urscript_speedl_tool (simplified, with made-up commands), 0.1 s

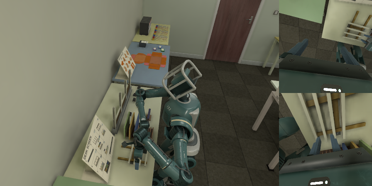R 85 1248 1047, 0 100 0, -99 0 16, 32. L 45 990 714, 0 100 0, 16 0 99, 110. Base. Camera 1342, 3 58 81, 100 -5 0

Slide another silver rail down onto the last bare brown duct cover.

right: speedl(in_tool([0.034, -0.012, 0.155, 0.00, 0.00, 0.00]), a=5)
right: rq_move(181)
left: speedl(in_tool([0.000, 0.000, 0.000, 0.00, 0.00, 0.00]), a=5)
left: rq_move(0)
set_base([0.000, 0.000, 0.00])
